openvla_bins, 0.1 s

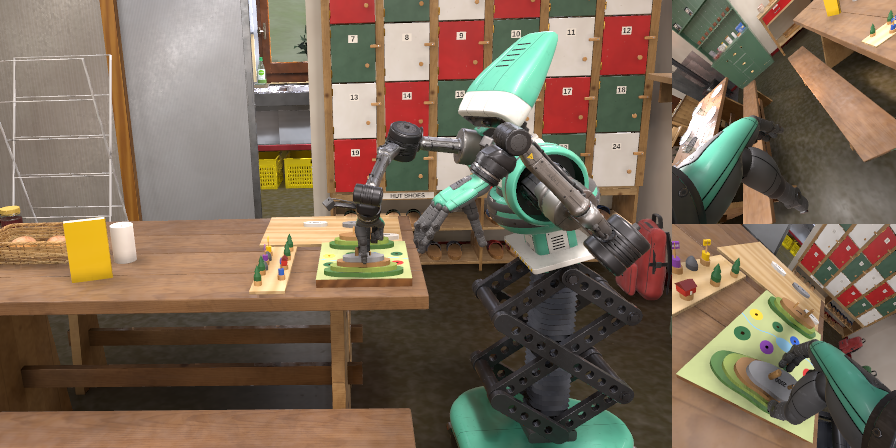R 77 84 1856, 4 96 29, 5 -29 96, 52, tips 15 13 124, 24 80 125, 7 81 125, -10 40 59, -21 39 53. L 217 35 1282, 4 96 29, 100 -5 2, 96, tips 15 12 123, 21 -106 124, 4 -106 125, -13 -107 122, -28 -104 102. Base. Camera 693, -3 -96 -29

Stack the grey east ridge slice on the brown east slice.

128 126 128 128 128 128 139 128 128 128 128 128 128 128 127 128 128 128 128 128 128 128 128 128 128 128 128 128 255 128 128 128 128 128 128 128 128 128 128 128 128 128 128 128 128 128 128
